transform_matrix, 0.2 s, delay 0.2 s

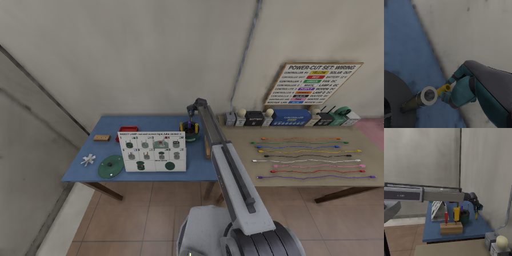R 813 427 91, 0 0 -100, 61 79 0, 0, tips 15 34 122, 16 63 122, 6 34 78, -8 30 71, -17 31 63. Base. Camera 29 192 893, 62 17 -77, 27 -96 0
matrix: -0.794 0.608 -0.002 0.813 0.608 0.794 -0.004 0.427 -0.001 -0.004 -1.000 0.091; gripper: 0.000; thumb: 0.015 0.034 0.122; index: 0.016 0.063 0.122; middle: 0.006 0.034 0.078; ring: -0.008 0.030 0.071; little: -0.017 0.031 0.063
base: 0.000 0.000 0.000

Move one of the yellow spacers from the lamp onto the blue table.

matrix: -0.794 0.608 -0.001 0.812 0.608 0.794 -0.004 0.427 -0.001 -0.004 -1.000 0.087; gripper: 0.001; thumb: 0.015 0.033 0.122; index: 0.016 0.064 0.122; little: -0.016 0.031 0.064
